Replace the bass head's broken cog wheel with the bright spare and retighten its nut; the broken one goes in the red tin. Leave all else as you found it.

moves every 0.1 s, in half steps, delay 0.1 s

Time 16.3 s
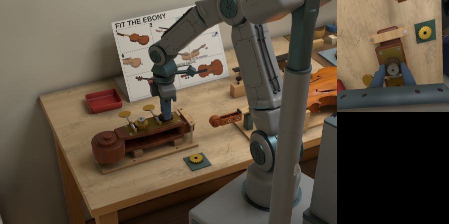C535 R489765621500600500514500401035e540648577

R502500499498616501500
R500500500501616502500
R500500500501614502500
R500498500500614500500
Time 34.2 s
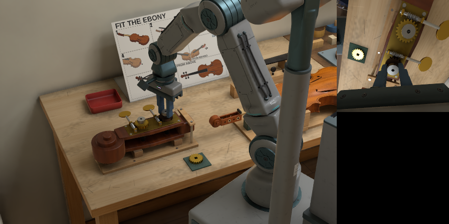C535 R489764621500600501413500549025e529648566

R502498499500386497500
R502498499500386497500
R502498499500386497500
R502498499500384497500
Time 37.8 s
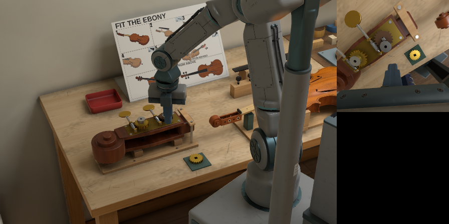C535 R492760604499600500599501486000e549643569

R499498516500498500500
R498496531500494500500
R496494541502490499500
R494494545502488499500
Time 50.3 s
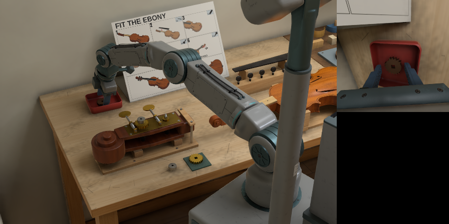C535 R430791683480595523537529412052e503712610

R516418485
R530416470500496500500
R546420455499486496500
R558430441500476490500
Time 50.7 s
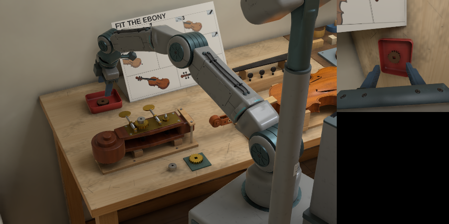C535 R434774678479595523539530413059e508697608

R565442434500470487500
R570450430500466487500
R572456429499462486500
R572462426499462486500
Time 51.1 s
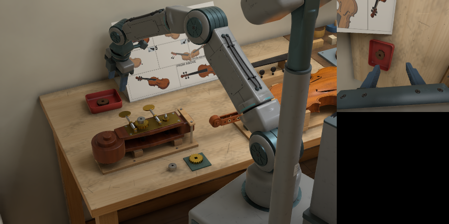C535 R448762664482596519561526425059e520674601

R574468425499462486500
R577472422498462487500
R577476422498460487500
R577480422498460487500
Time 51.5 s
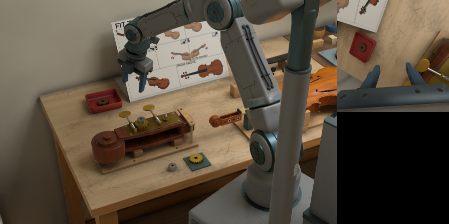C535 R464754647486598515581520445059e533659592

R578486421496460488500
R578492421496462488500
R577498420497462490500
R576504421496460491500
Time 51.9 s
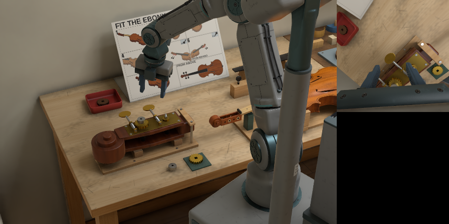C535 R483752628491599510596511474059e547646577

R577512422494460489500
R575522424494460489500
R572534423494460492500
R570546427494462492500
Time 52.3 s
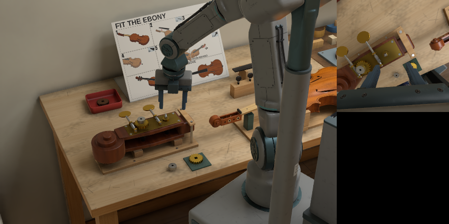C535 R497755613495600506600505500059e553642567

R563560438494462492500
R553576448494464492500
R540588460496474495500
R527594472498484497500
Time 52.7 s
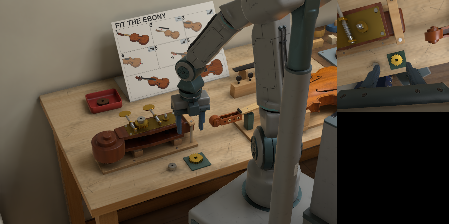C535 R511772599499600501596500528059e554642568

R514580485499492498500
R505560494
R500530497500500500500
R500510500
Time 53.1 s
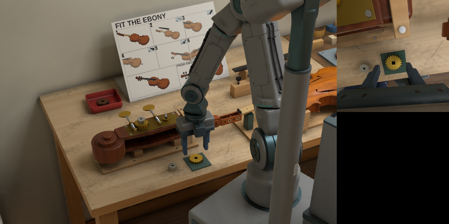C535 R512785597500600500595500532059e548647579

hold
hold
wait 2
R503516500
R504534499
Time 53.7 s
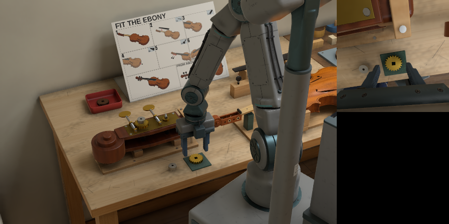C535 R513785597500600500595500532059e547648580

R502536499
R500526500
R500516500
R500510500
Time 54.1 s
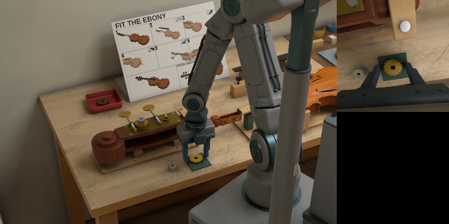C535 R513792597500600500595500531059e542651583

hold
hold
hold
R500500500500500500460
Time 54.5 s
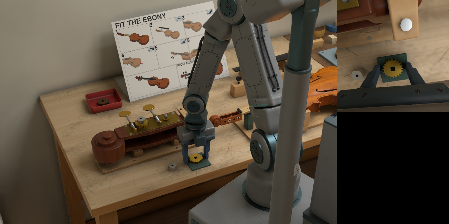C535 R513793597500600500595500531059e541651584

R500500500500500500460
R500500500500500500460
R500500500500500500490
R500500500500500500490
R500500500500500500490
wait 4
R500490500
R500476500
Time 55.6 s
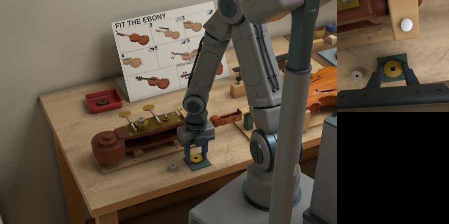C535 R513793597500600500595500531044e541651584

R500454500
R495434504500504500500
R491414512500522500500
R483402518498544501500
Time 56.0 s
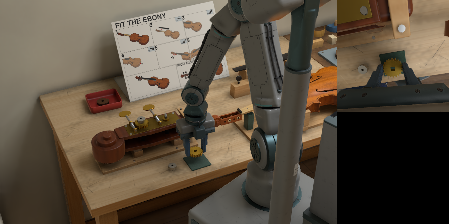C535 R512782598500600500596500529044e551645574

R474404525498570501500
R462416533500592500500
R452430546501602502500
R444444555501602502500
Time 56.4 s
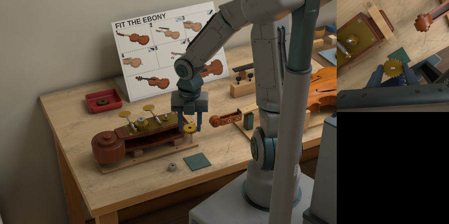C535 R507764603500600500598500482044e554641564

R437466562500602503500
R434488565501598502500
R446510555500576500500
R465526536500548500500
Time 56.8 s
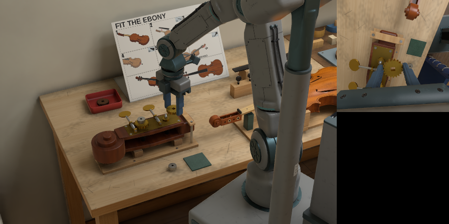C535 R494756616500600500559500420044e548644570

R483526518501522502500
R494516505
R500506500
R500502500500500500500
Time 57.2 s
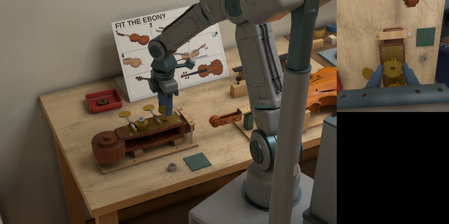C535 R489761620500600500540500408044e543647577

hold
hold
R500506500
R500516500
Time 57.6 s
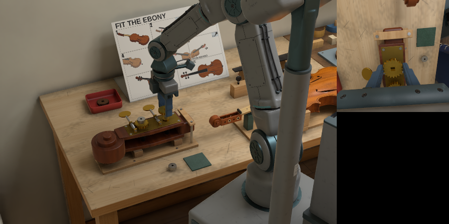C535 R489761621500600500540500408044e543647577

R502518499
R502514499
hold
R500502500
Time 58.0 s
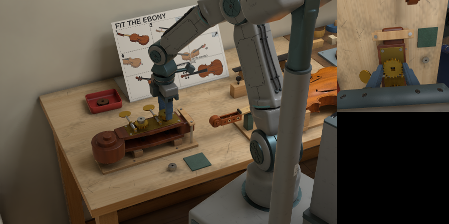C535 R489765620500600500540500408044e542649579

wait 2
R501502502
R501504502
R500506500
R502508499
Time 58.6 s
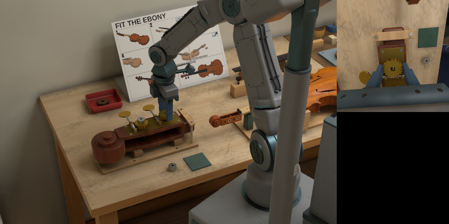C535 R489765621500600500540500408044e542649579

R502510499
R500510500
R498508501
R500506500
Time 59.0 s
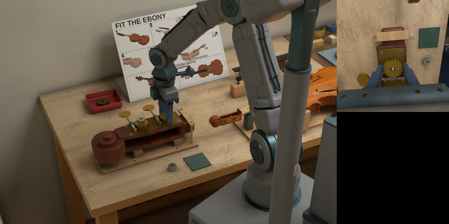C535 R489768620500600500540500408044e541649580

hold
hold
R500502500500502500513
hold
R500500500500500500500
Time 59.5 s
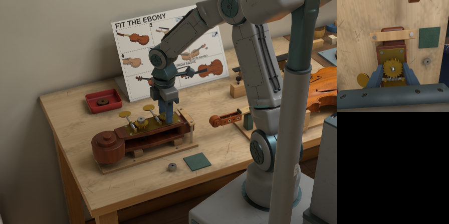C535 R489768620500600500540500408056e541650580

hold
hold
hold
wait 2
R500484500
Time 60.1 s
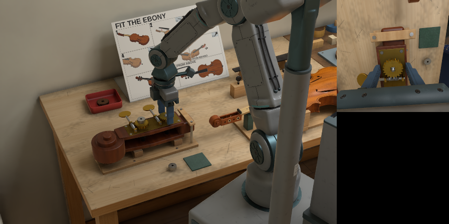C535 R489768621500600500540500408057e541650580

R500464497500500500486
R503448488
R505446474
R508464447
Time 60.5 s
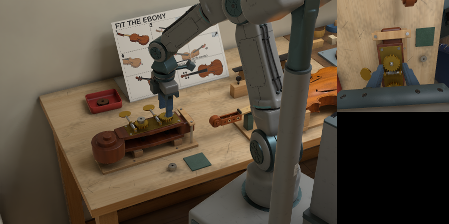C535 R490760619500600500540500408043e543647576

R510488423
R512518413
R512542416
R511560424
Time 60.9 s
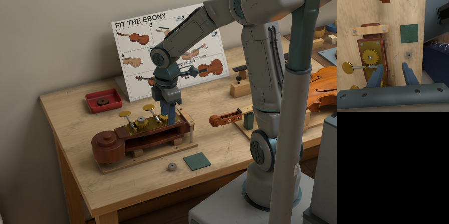C535 R492759603500600500540500408043e546642565

R509572436
R507582450
R504584465
R502570479
